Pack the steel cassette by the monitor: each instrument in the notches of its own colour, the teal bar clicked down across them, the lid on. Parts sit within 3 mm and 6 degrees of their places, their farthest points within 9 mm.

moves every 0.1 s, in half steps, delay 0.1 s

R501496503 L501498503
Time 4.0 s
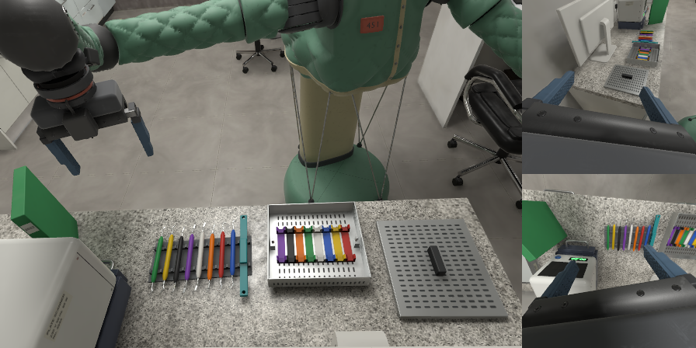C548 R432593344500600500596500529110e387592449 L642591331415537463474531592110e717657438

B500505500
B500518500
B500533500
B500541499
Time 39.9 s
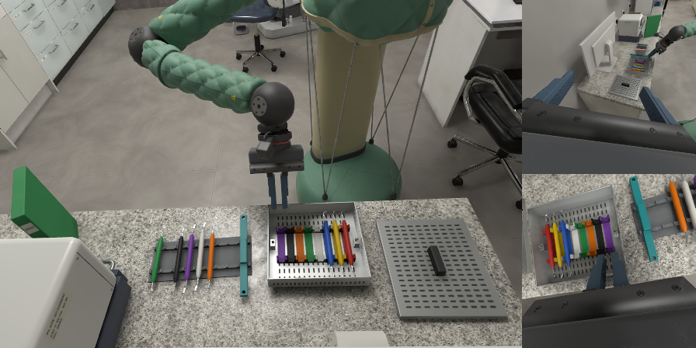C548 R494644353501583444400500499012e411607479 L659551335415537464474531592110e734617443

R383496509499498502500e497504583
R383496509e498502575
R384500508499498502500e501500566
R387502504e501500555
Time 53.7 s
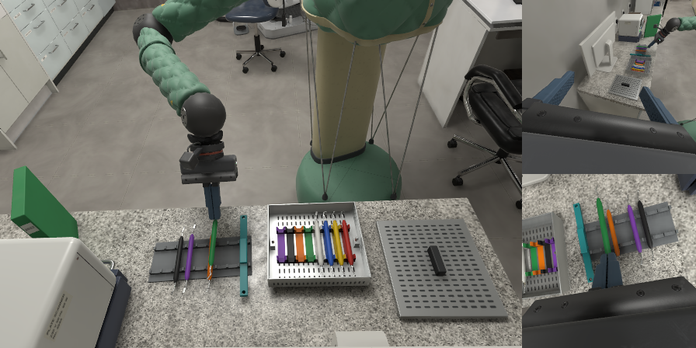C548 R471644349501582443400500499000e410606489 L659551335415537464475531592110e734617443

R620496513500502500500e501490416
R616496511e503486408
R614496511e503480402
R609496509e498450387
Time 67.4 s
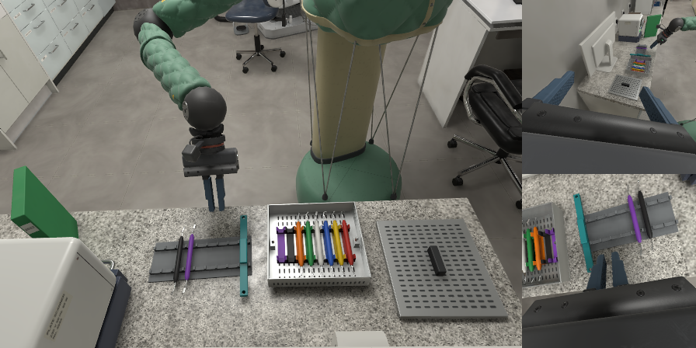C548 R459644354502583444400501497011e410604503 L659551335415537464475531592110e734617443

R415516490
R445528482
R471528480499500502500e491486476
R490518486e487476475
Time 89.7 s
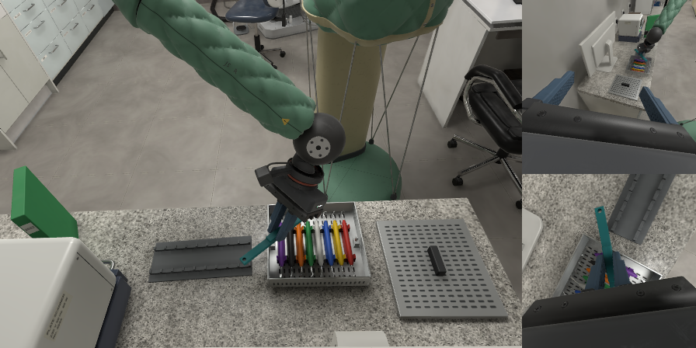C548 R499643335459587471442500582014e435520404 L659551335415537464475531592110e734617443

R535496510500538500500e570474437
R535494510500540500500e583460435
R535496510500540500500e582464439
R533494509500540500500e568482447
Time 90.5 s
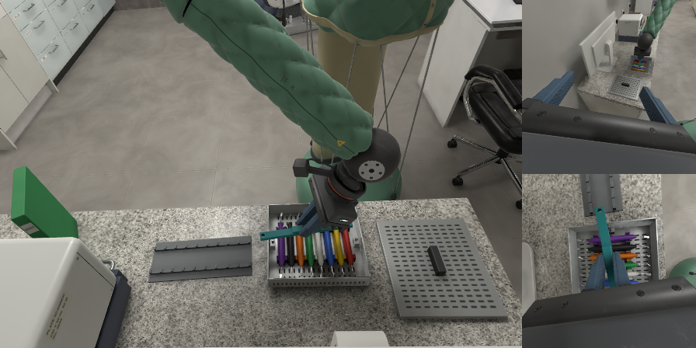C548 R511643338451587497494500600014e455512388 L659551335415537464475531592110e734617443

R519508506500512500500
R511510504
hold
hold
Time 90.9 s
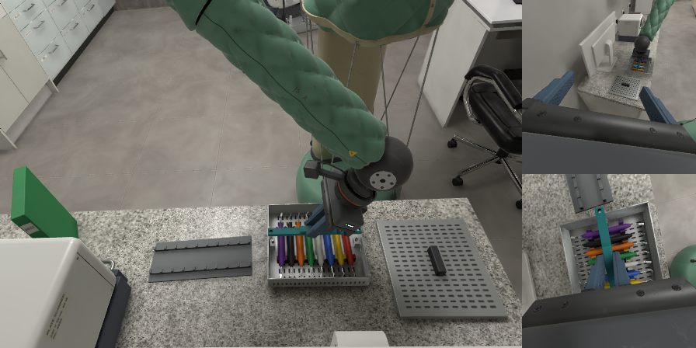C548 R515645338451587501501500600014e458513385 L659551335415537464475531592110e734617443

R501496503
hold
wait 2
R502496501
hold
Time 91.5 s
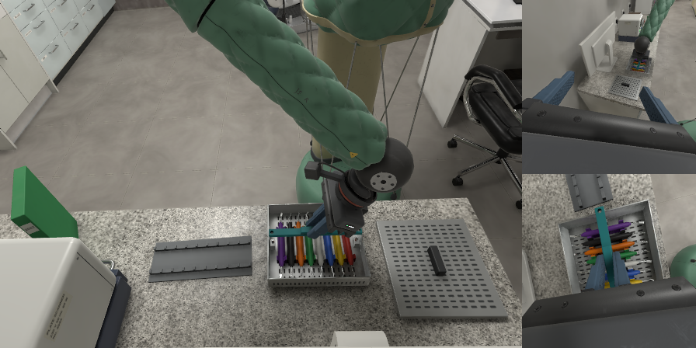C548 R515645338451587501501500600014e458513385 L659551335415537464475531592110e734617443

hold
hold
R501508503
R501520503
R499526502
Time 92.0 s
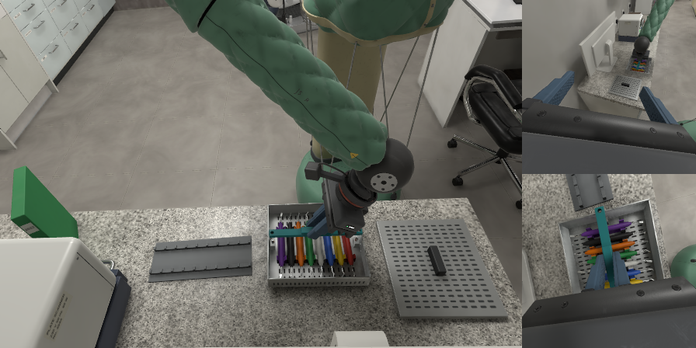C548 R515647338451587501501500600014e460514384 L659551336415537464475531592110e734617443

R500520500
R499516502
R501512503
R501508503
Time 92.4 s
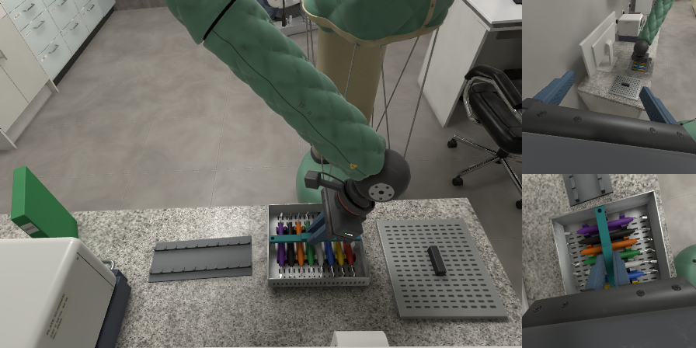C548 R515652338451587501501500600014e461517382 L659551335415537464475531592110e734617443

R501506503e527502482
R501510503e537492479
R501510503e539494477
R501512503e529500482
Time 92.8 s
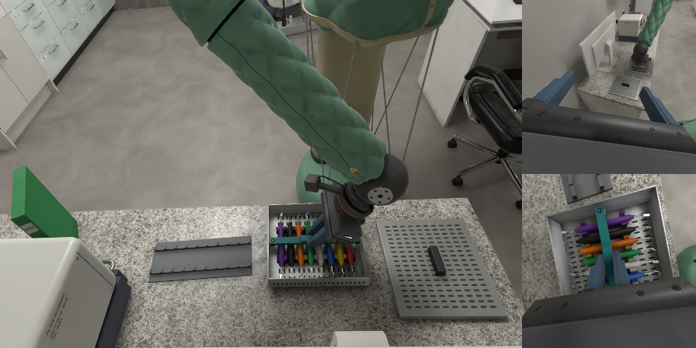C548 R515654338450587501501500600014e465514381 L659551336415537464475531592110e734617443

Re520508485
hold
hold
R499504502
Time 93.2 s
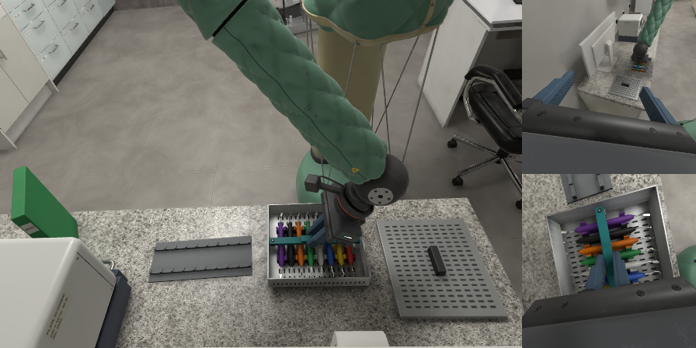C548 R515654338450587501501500600014e466514380 L659551336415537464475531592110e734617443

R499500502500500500510
R501498503498500499508
R501498503
R501496504500500500500
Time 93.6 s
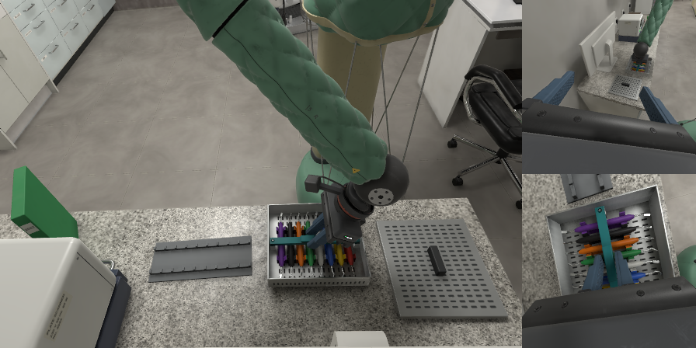C548 R515654338450587500501500600024e466514380 L659552335415537464474531592110e734617443

R501492504
R501486504
R501478503
R501468503
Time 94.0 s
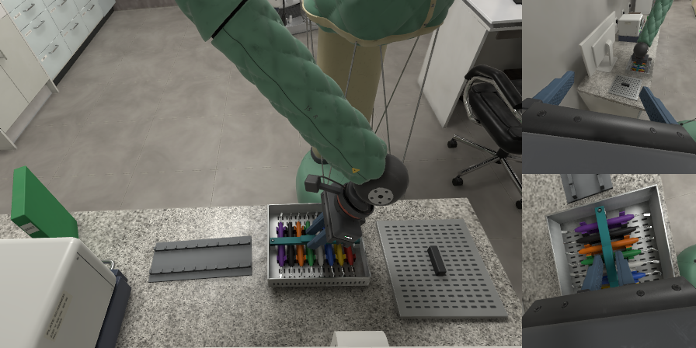C548 R515653338451587500501500600022e465512381 L659551335415537464475531592110e734617443

R501458503500498500500
R506454500500484500500
R515456499500470500515
R523466499499462502500
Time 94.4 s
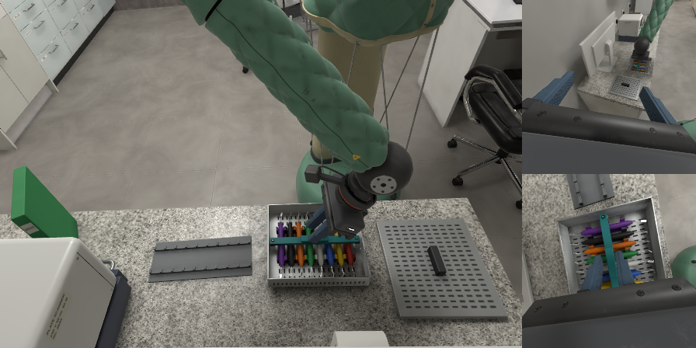C548 R516645338451587497494500600022e463507384 L659551335415537464475531592110e734617443

R532478500499462502500
R543486498500460500500
R549492498500460500500
R553496499500462500500e537502477
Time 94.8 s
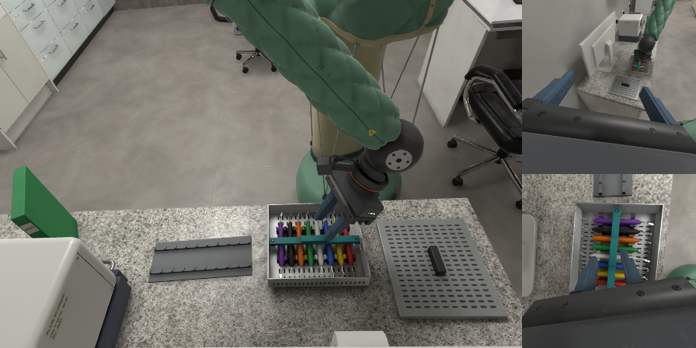C548 R523641337453587483466500594037e467503383 L659551335415537464475531592110e734617443

R554498501500462500500
R557498500500460500500
R557496500498460499500
R559496501498460499500
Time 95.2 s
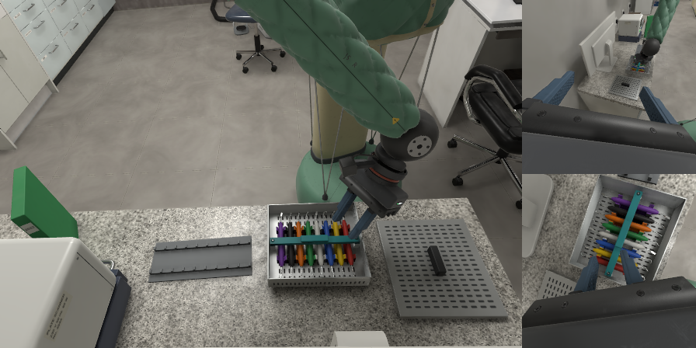C548 R534641336459587471442500581037e473502380 L659551335415537464475531592110e734617443

R557496500500462500500
R557496500500460500500
R558496503500460500500e529508482
R558496503500460500500e505532485
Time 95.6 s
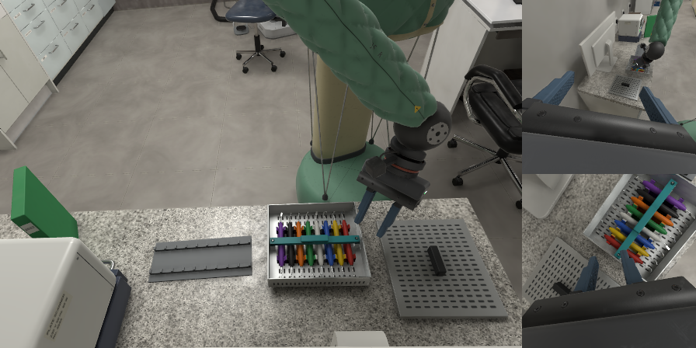C548 R546641336469587461421500562037e479500378 L659551335415537464475531592110e734617443

R557498500500462500500e501540484
R557498500498460499500
R557496500498460499500
R560496503500460500500
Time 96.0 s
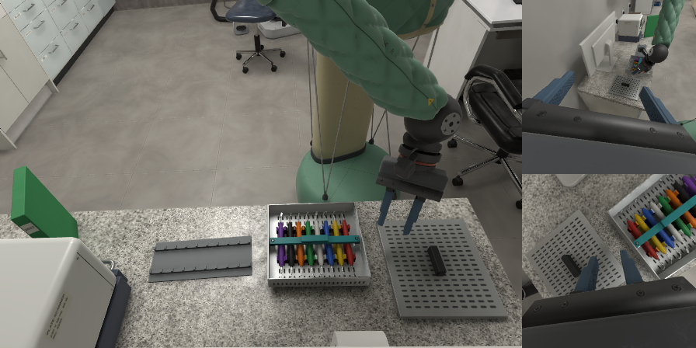C548 R557641336481586453407500538037e480504376 L659551335415537464475531592110e734617443

R558498504500460500500
R553500505500460500500e523506487
R546502503500462500500
R541506503500468500500
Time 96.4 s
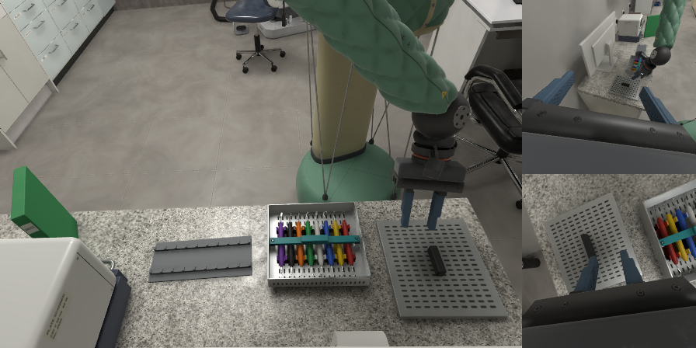C548 R569642336494587450401499510037e484503375 L659551335415537464475531592110e734617443

R535508503498478499500
R526512504498488499500
R516512503
R506508502
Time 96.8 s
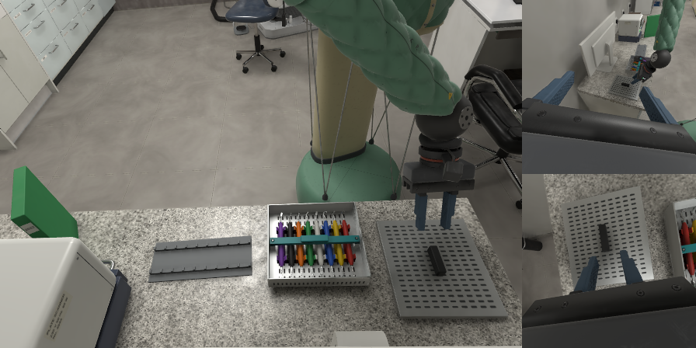C548 R575644336501586449400499497037e488504372 L659551335415537464475531592110e734617443

hold
hold
hold
hold
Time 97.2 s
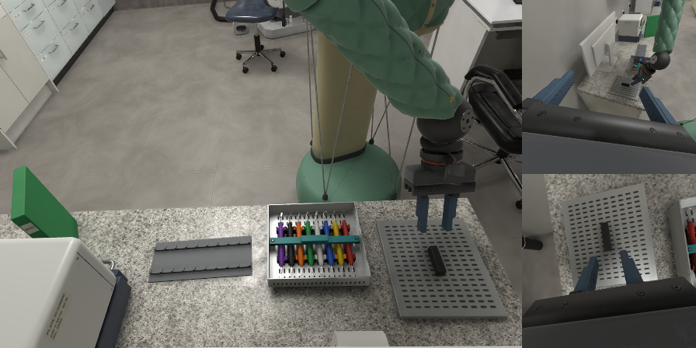C548 R575645336501586449400500497037e488505372 L659551335415537464475531592110e734617443

hold
R503510486500502500500
R504522468500506500497
R504534455502508501500
R503540454500506500500
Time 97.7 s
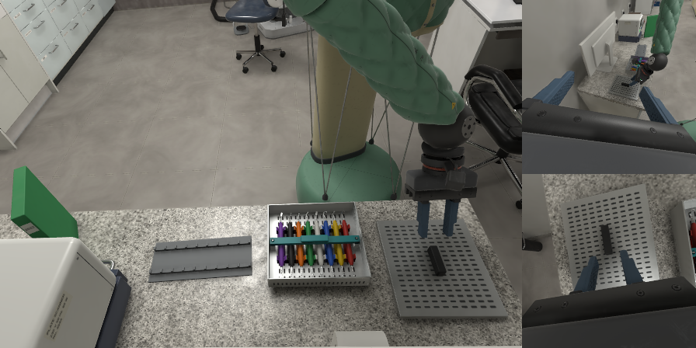C548 R576648332500586450400500499035e492508370 L659551336415537464474531592110e734617443

R501538466500504500500
R499526478
R501510492e523512489
Re520506492
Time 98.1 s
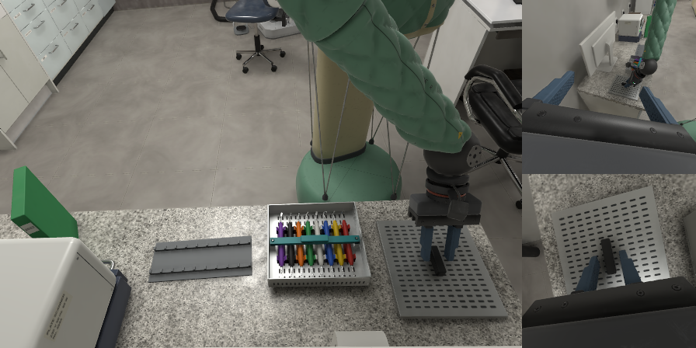C548 R576656325498587450400499502034e495512368 L659551335415537464475531592110e734617443

hold
R499498502500500500466
hold
hold
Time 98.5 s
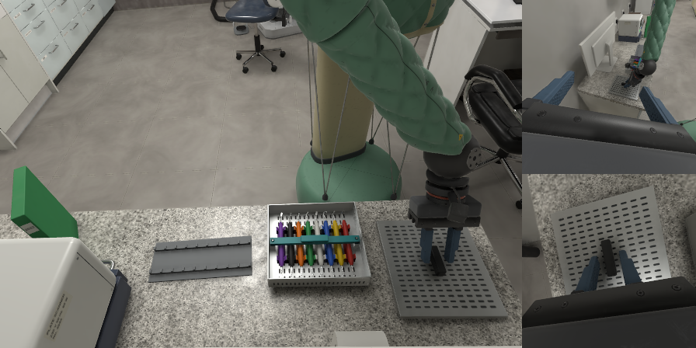C548 R576656325499587450400500502020e495511367 L659551336415537464475531592110e734617443

hold
hold
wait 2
R501486503e501506498
R501470503e484504503
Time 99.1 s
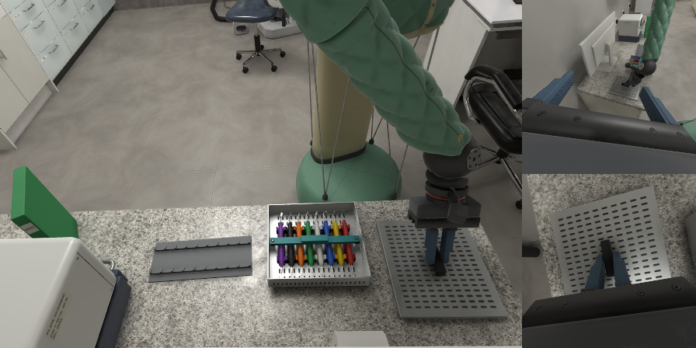C548 R576656325499587450400500502015e495512368 L659551335415537464475531592110e734617443

R499446502e469496511
R499430504498502499500
R496426505498510499500
R492440506498520499500
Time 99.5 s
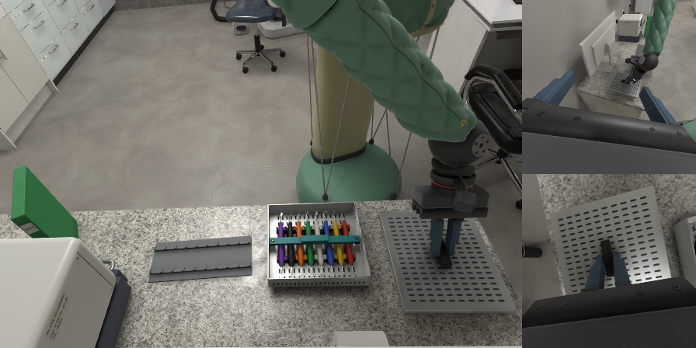C548 R576644325498587450400500505015e489507371 L659551335415537464475531592110e734617443

R479458506500530500500
R468474508500536500500e500502500
R454486510500538500500
R447492512500538500500
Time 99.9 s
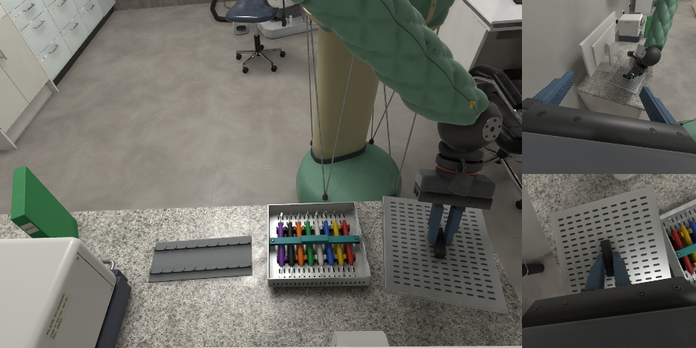C548 R569639326486587453404500529015e486504373 L659551335415537464475531592110e734617443

R445494513500538500500
R444494515497540501500
R444494515497538501500
R445494513499538502500e483518501
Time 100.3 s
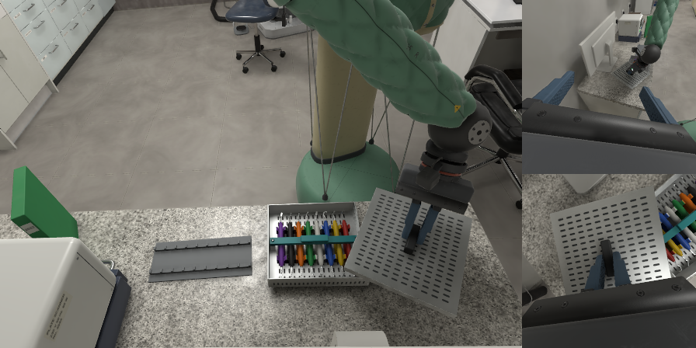C548 R558639328473587458415500553015e482504375 L659551335415537464475531592110e734617443

R445494513500538500500e480520502
R447494514500538500500
R444494515500538500500
R446494516500538500500
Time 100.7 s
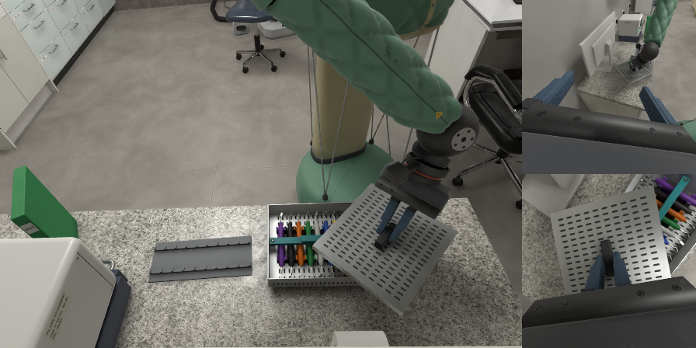C548 R546639331463587467433500575015e476506377 L659551335415537464475531592110e734617443

R448494516499538502500
R448492516499538502500e497502501
R449492515499538502500e497500501
R449494515500540500500e488506504
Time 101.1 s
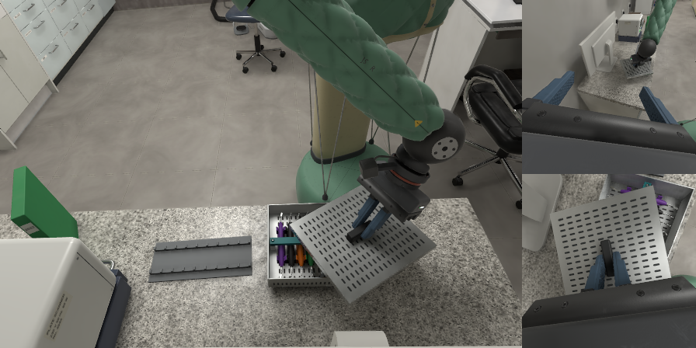C548 R535639334455587479457499590015e471506380 L659551335415537464475531592110e734617443

R449494515500538500500
R448494516499538502500
R453494516499538502500
R459496516499538502500
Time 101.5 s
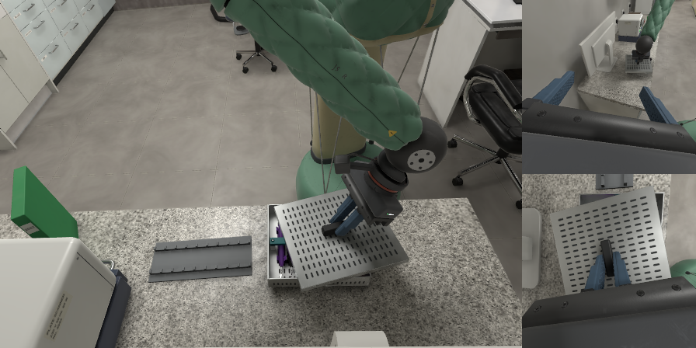C548 R525639336451587492483499598015e465507383 L659551335415537464475531592110e734617443

R464500513500532500500
R469502511500524500500
R478506508
R488506504499504502500
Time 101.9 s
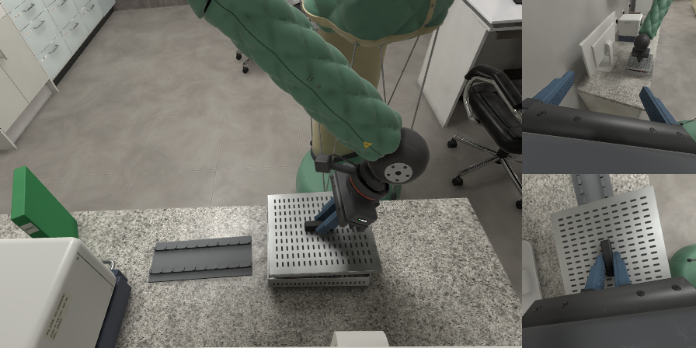C548 R518641338451587501501499600015e461510385 L659551335415537464475531592110e734617443

R497502503
hold
hold
hold
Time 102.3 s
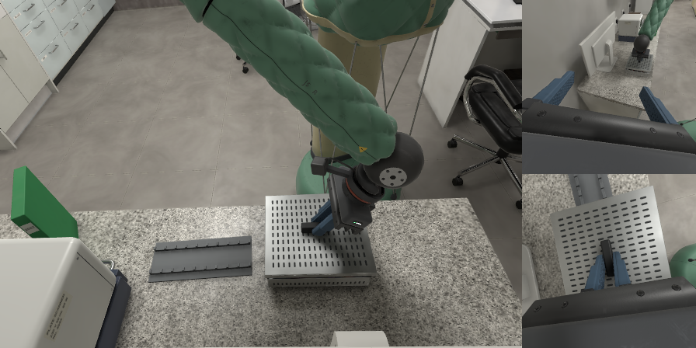C548 R517642338450587501501499600015e461510385 L659551335415537464475531592110e734617443

R501502503
R501512503
R501516503499500502500
R501512503
R501510503
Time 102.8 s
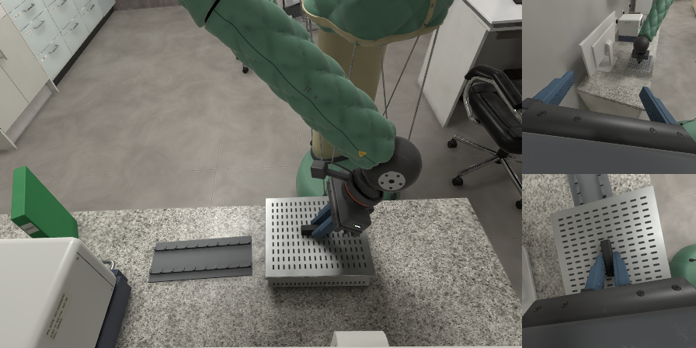C548 R517645338450587501501499600015e462512383 L659551335415537464475531592110e734617443

R501508504
R501510504
R501510503
R501506503
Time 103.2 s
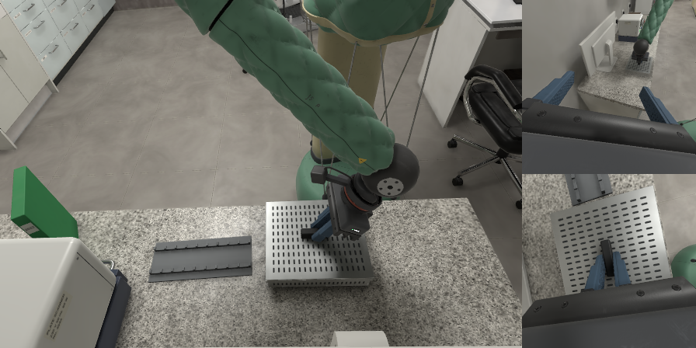C548 R517648338450587501501500600015e463513382 L659551335415537464475531592110e734617443

hold
hold
hold
R501500503
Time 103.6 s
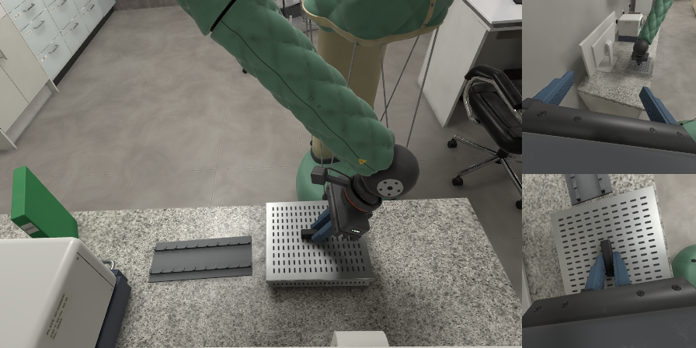C548 R517648338450586501501500600015e464513382 L659551335415537464475531592110e734617443

R501498503500500500514
hold
hold
R499494504
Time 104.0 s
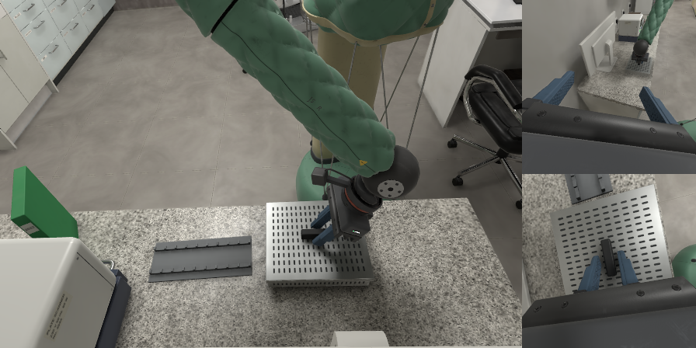C548 R518649338450587501501500600029e464513382 L659552335415537464474531592110e734617443

R501492504
R505486504
R514474503500500500508e513500492
R523458501e515492494
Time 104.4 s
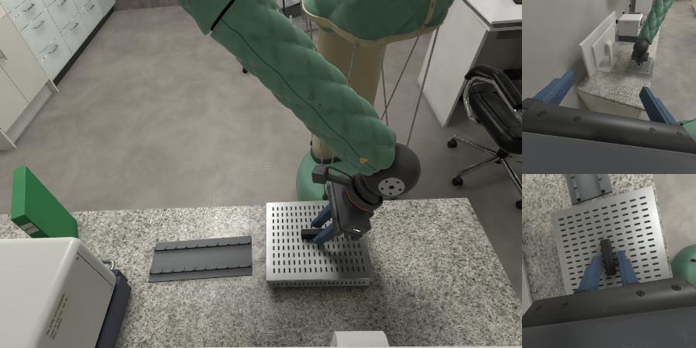C548 R518647338450587501501500600029e464512382 L659551335415537464475531592110e734617443

R531444502500500500520e516486495
R542428501
R546418503500502500508
R544422502
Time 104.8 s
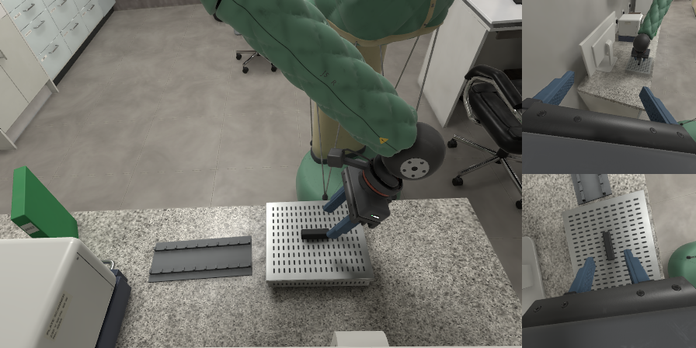C548 R526634338450587501501500600057e465506383 L659551335415537464475531592110e734617443

R537432502500500500503
R527454501
R516470501
hold
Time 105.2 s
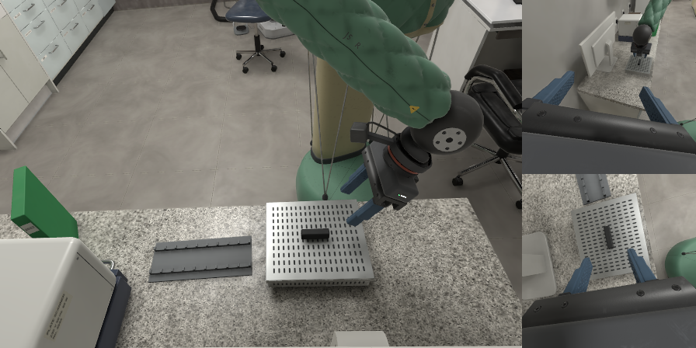C548 R532624338450587501501500600060e467500384 L659551335415537464475531592110e734617443

R503492503
hold
hold
hold
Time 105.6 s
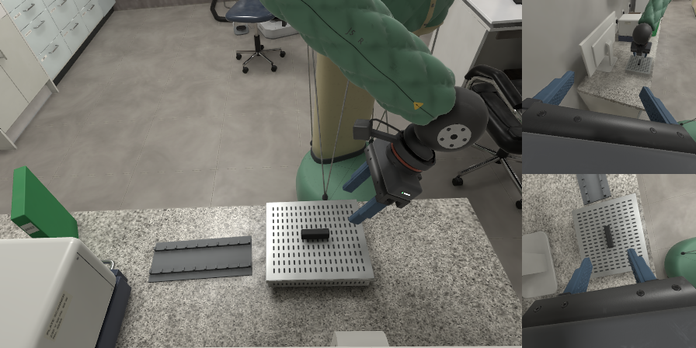C548 R532623338450587501501499600060e468500384 L659551335415537464475531592110e734617443

hold
hold
hold
hold
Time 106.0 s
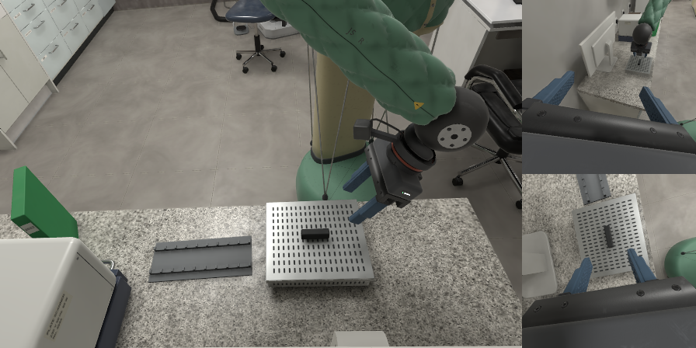C548 R532623338450587501501499600060e468500384 L659551335415537464475531592110e734617443

hold
hold
hold
hold
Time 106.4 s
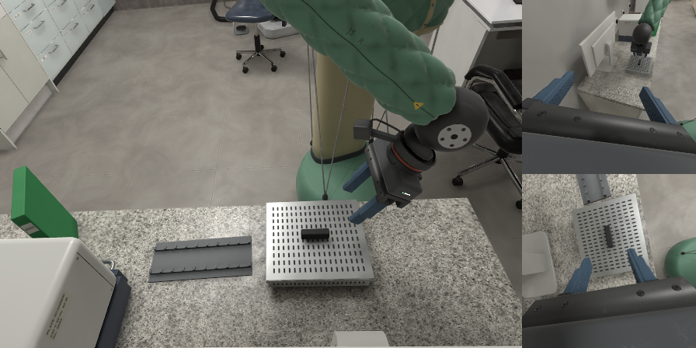C548 R532623338450587501501499600060e468500384 L659551335415537464475531592110e734617443

done
